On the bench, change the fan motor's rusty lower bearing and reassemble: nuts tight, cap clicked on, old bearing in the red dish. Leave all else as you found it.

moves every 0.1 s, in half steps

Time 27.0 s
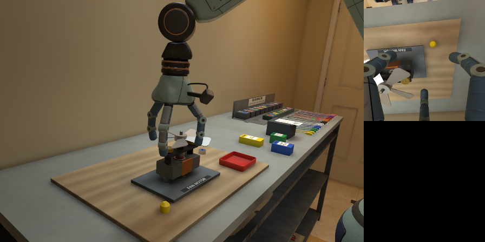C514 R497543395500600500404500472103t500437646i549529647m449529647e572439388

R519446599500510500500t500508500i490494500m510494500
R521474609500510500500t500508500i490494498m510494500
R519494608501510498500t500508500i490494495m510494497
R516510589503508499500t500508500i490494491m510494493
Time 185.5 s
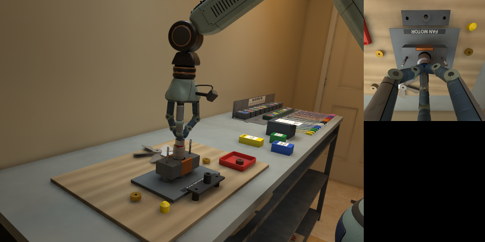C514 R502550424500600499407500464003t500491646i508504647m491505646e572442399

hold
hold
R497502501
R496502503
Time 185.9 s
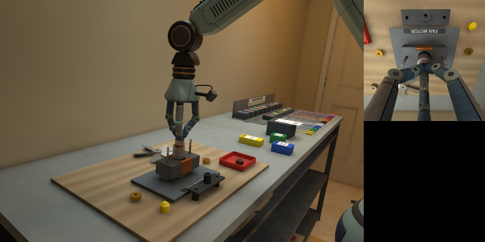C514 R502550424500600499407500464003t500491646i508504647m492505646e572442399

R496502500
R497502496
R500502496
R502502496
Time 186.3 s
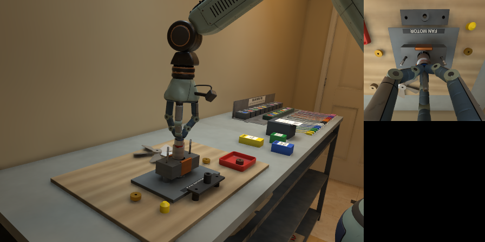C514 R502550424500600499407500464003t500491646i508504647m492505646e572442399

R504502497
R505500498
R504500500
R503500504
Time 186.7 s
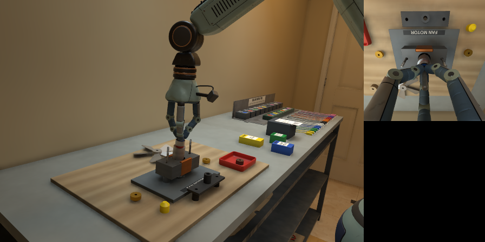C514 R503550424500600499407500464003t500491646i508504647m492505646e572442399

R502500505
R502500505
R499500506
R497500505
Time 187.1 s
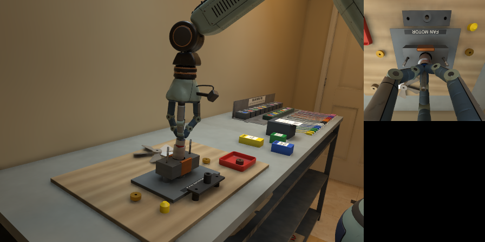C514 R503550425500600499407500464003t500491646i508504647m492505646e572442399

R496500503
R495502502
R494502499
hold
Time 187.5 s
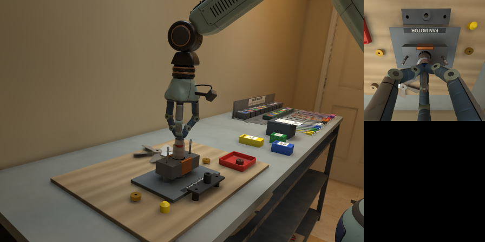C514 R502550425500600499407500464003t500491646i508504647m492505646e572442399

R499502497
R502502496
R504502497
hold
